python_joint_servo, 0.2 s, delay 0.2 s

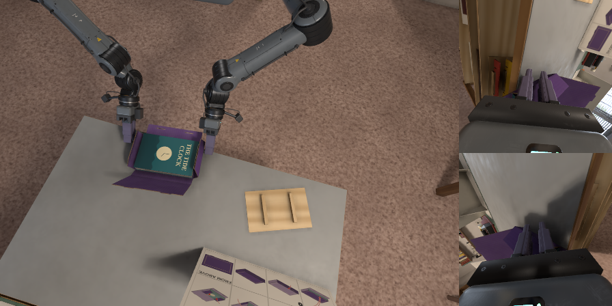R joints 101 33 -124 104 -38 -41 59, 626 -166 34, 74 2 -67, -67 -2 -74, 17. L joints 101 26 -125 102 -42 -41 66, 626 128 34, 74 -1 -67, 67 -2 74, 16. Torso joints 384. Base. Camera 975 200 890, -38 0 -93, -14 99 6
right.servo_j([1.760, 0.583, -2.171, 1.819, -0.664, -0.723, 1.025])
right.gripper.move(0.017)
left.servo_j([1.770, 0.462, -2.175, 1.783, -0.733, -0.720, 1.154])
left.gripper.move(0.016)
torso.move(0.384)
base.move(0.000, 0.000, 0.000)

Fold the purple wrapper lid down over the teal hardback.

right.servo_j([1.759, 0.697, -2.157, 1.703, -0.444, -0.472, 0.578])
right.gripper.move(0.049)
left.servo_j([1.772, 0.596, -2.175, 1.689, -0.477, -0.502, 0.681])
left.gripper.move(0.049)
